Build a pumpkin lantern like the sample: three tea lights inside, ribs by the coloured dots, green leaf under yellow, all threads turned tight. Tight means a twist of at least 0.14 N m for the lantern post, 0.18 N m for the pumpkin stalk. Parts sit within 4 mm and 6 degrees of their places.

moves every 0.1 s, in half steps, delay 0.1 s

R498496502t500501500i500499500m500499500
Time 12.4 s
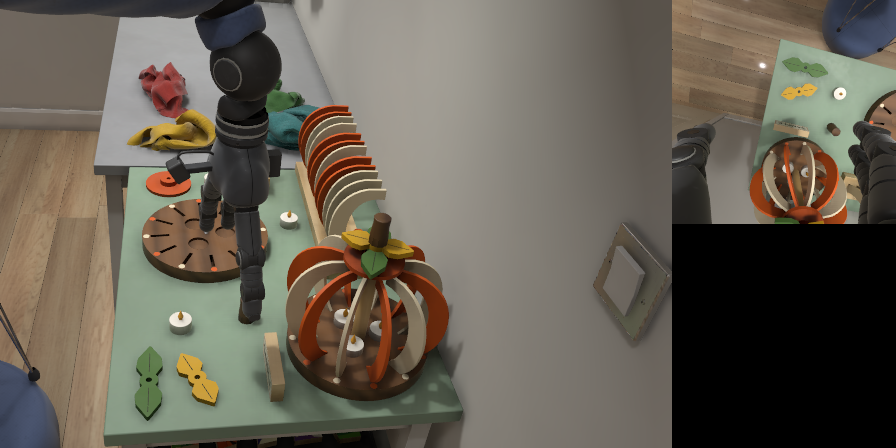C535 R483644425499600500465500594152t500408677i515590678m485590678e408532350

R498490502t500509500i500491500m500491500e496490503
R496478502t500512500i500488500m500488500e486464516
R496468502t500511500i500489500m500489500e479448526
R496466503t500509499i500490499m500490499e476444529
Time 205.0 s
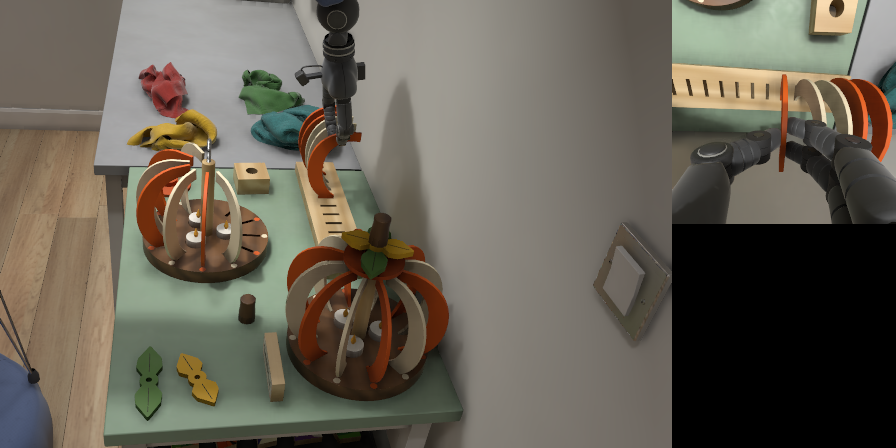C535 R523666562515598512481491598000t500488676i515510678m485510678e462533464

R491450493500490500500
R480452480498474500500
R470462466498452500500
R459476455498434500500e496488433
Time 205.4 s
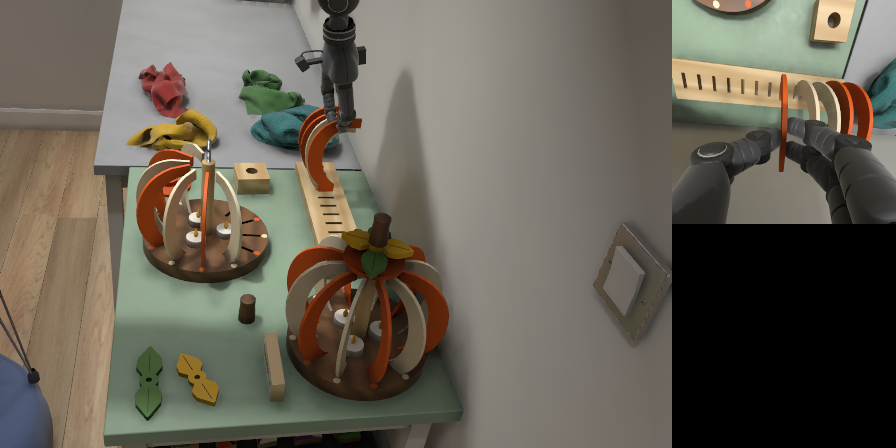C535 R522659561515598513476491597000t500488676i515510678m485510678e459527460

R452490446498424500500
R449498441498416500500
R445500439498408500500
R439500436500400500500e479466457
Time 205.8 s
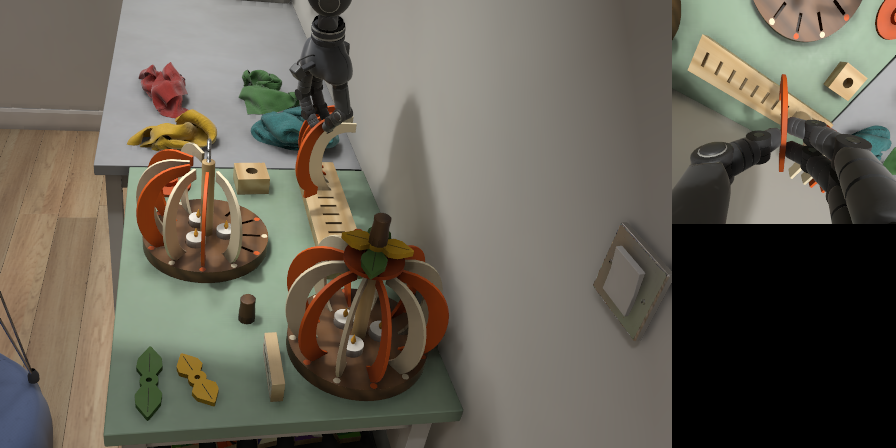C535 R513655551508598517432493573000t500488676i515510678m485510678e457522446

R438500432500398500500e476460469
R438498430498398500500e476458481
R438500432498396500500e477458493
R437502434498396500500e475454507
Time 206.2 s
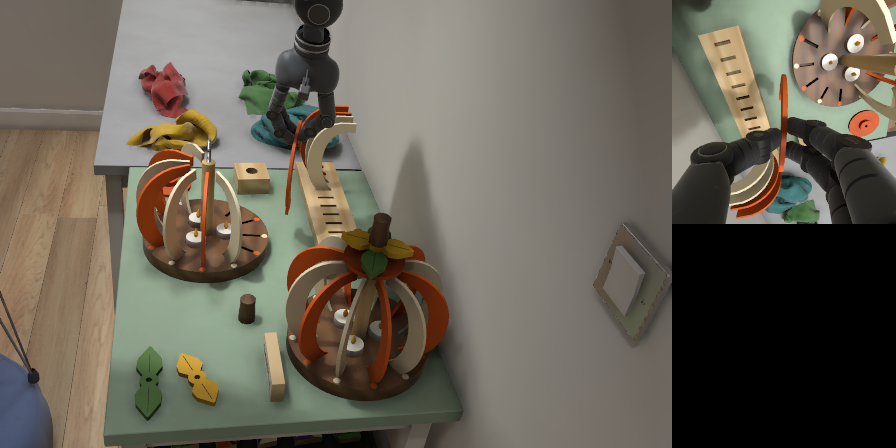C535 R499655534494598518400494500000t500488676i515510678m485510678e451512438

R436504432498396500500e474452517
R437506434498400500500e475452525
R445512441500412500500e489480509
R457518455500428500500e508520481
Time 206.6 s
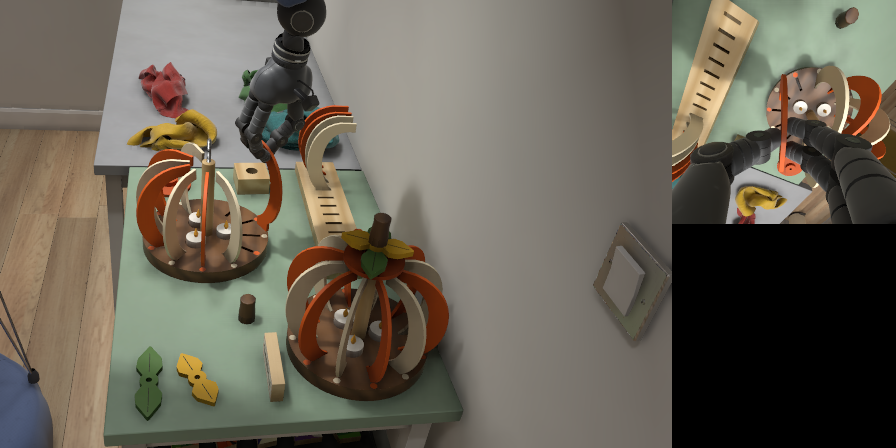C535 R486657520484598509427495432000t500488676i515510678m485510678e445501439

R472522468498452502500e521540472
R484522484498474502500e520536482
R492512497e513522495
R496504502498496500500
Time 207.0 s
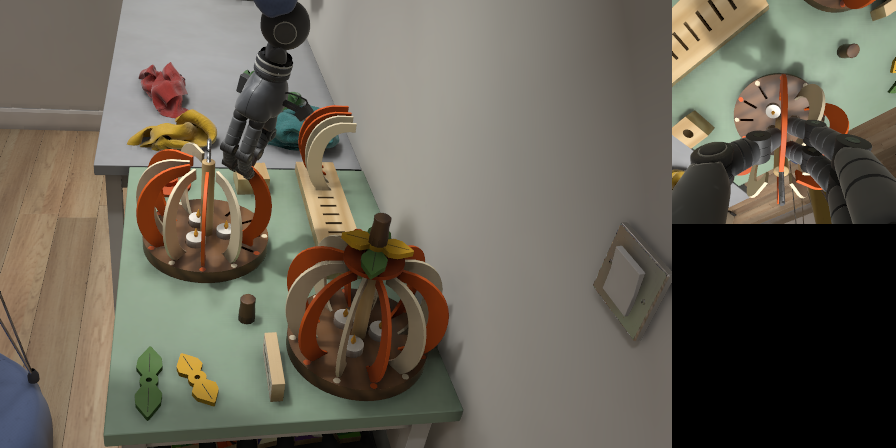C535 R479661512482598503458495409000t500488676i515510678m485510678e447505435

hold
hold
R498498502500502500500e507514489
R500498500500504500500e510522481
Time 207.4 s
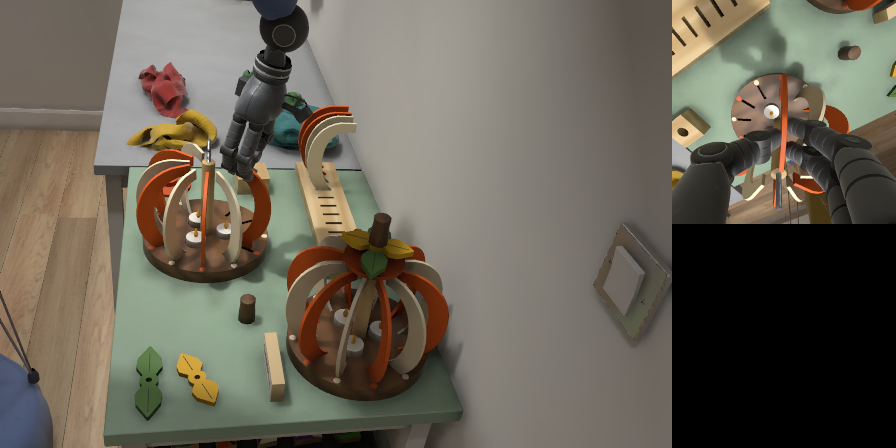C535 R479662512482598502460494409000t500488676i515510678m485510678e447506435

R502498500500504500500e511526479
R502500500e510524481
R498504502e512528483
R498508502e514530486
